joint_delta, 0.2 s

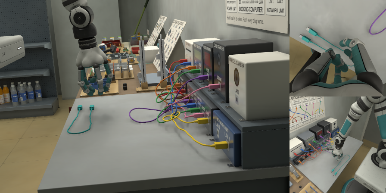R joints -8 22 137 15 15 100, 431 71 97, 10 8 -99, -26 -96 -11, 41, tips 0 28 100, 21 -7 147, 17 23 147, -17 23 147, -21 -7 147. Torso joints 710. Base. Camera 557 -1286 379, 3 97 -23, 100 -4 -7

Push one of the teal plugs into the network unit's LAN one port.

R402513528414495573501t500500500i500500500m501501501r500500500l500500501 B500500500
